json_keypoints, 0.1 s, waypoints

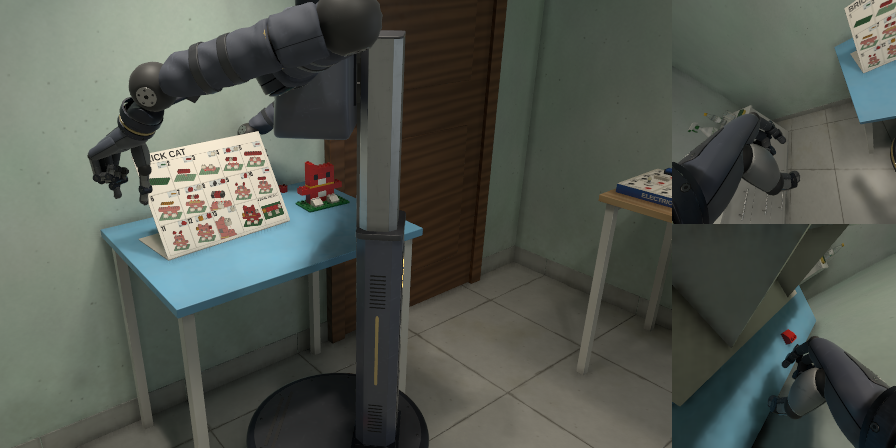R 463 -444 45, 24 -15 -96, 53 85 0, 32, tips 15 14 124, 15 78 126, 6 44 73, -10 40 66, -21 39 59. L 291 449 373, 0 0 -100, -94 34 0, 31, tips 15 -15 124, 15 -78 125, 6 -43 74, -10 -40 66, -21 -40 59. Base. Camera -213 1351 722, 14 -91 -39, -99 -15 -1
{"right": {"points": [433.5, -425.9, 160.1, 449.1, -466.4, 45.3, 476.4, -422.6, 45.2], "thumb": [15.0, 14.0, 124.4], "index": [15.4, 77.6, 125.5], "middle": [6.1, 43.7, 73.5], "ring": [-9.9, 40.0, 65.5], "little": [-21.1, 39.1, 59.0]}, "left": {"points": [291.0, 448.6, 493.5, 267.4, 457.4, 373.5, 315.1, 440.0, 373.5], "thumb": [15.0, -15.0, 124.2], "index": [15.1, -78.2, 125.4], "middle": [6.3, -43.3, 74.1], "ring": [-9.8, -40.0, 65.9], "little": [-21.4, -39.6, 59.2]}, "base": [0.0, 0.0, 0.000]}

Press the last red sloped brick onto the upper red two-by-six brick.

{"right": {"points": [482.8, -389.2, 164.1, 481.8, -419.4, 45.3, 510.6, -378.3, 45.2], "thumb": [15.0, 15.0, 124.4], "index": [15.4, 78.6, 125.5], "middle": [6.1, 42.7, 73.5], "ring": [-9.9, 40.0, 66.5], "little": [-21.0, 39.9, 59.5]}, "left": {"points": [290.1, 450.2, 494.1, 266.6, 458.4, 374.0, 313.7, 441.2, 374.1], "thumb": [15.0, -15.1, 124.2], "index": [15.2, -77.7, 125.4], "middle": [6.3, -43.3, 74.2], "ring": [-9.9, -39.9, 65.5], "little": [-21.2, -39.6, 59.3]}}
